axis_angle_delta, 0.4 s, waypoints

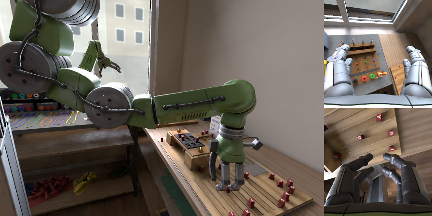R 397 -442 104, 3 -1 -100, -62 -79 -1, 22, tips 18 -19 147, 18 19 147, -18 18 147, -18 -18 147. L 498 572 352, 59 52 -62, 78 -57 26, 126, tips 18 74 147, 18 -74 147, -18 -74 147, -18 74 147. Base. Camera 3 -591 425, 65 71 -27, 75 -66 5

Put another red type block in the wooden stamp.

right position: -2.9 -3.7 -4.5; rotation: 0.13 0.30 -0.95 3.8; gripper: 2.2; index: 0.0 0.0 -0.1; middle: 0.0 0.0 0.0; ring: 0.0 0.0 0.0
left position: 0.0 0.0 0.0; rotation: 0.70 -0.28 0.66 0.1
base: 0.0 0.0 0.0
